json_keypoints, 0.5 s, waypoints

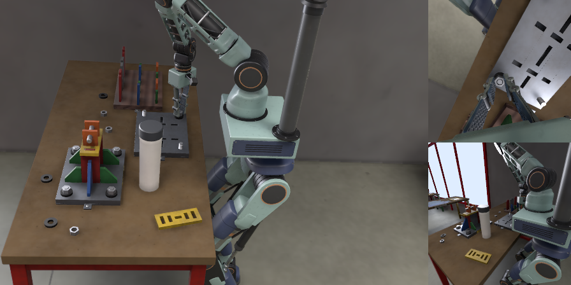R 226 -296 801, 0 0 -100, 72 70 0, 22. Base. Camera 347 1422 1839, -13 -82 -56, -99 9 10
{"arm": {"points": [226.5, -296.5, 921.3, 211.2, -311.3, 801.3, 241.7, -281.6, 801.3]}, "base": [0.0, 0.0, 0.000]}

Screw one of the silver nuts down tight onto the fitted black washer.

{"arm": {"points": [228.8, -295.5, 921.4, 207.1, -317.5, 801.1, 252.2, -272.5, 801.7]}, "base": [-0.2, -0.3, 0.000]}
